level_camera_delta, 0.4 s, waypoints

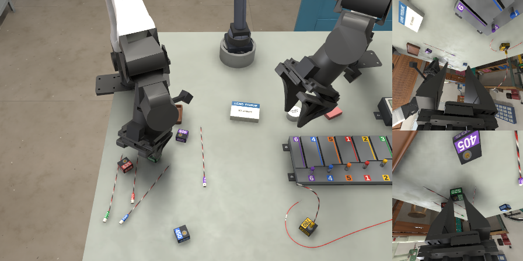R -99 668 458, -17 93 -32, 88 -1 -47, 24. L 197 551 466, -53 81 -24, 40 0 -92, 42. Camera 692, 0 79 61, 100 1 0

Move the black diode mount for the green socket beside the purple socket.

R529482488501455500490 L434538507501501498500
